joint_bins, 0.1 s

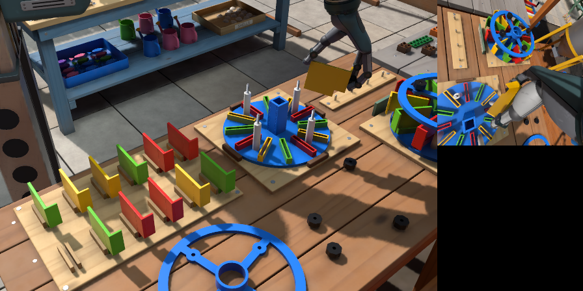R joints 39 62 54 50 -9, 593 -417 190, -35 16 -92, 79 -48 -39, 88, tips 16 -6 124, 21 99 126, 4 96 126. Torso joints 724. Base. Camera 129 -1149 680, 22 74 -64, 96 -29 0

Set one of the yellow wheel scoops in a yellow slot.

128 129 130 124 128 196 128 128 128 128 128 128 128 128 128 128 128 128 128
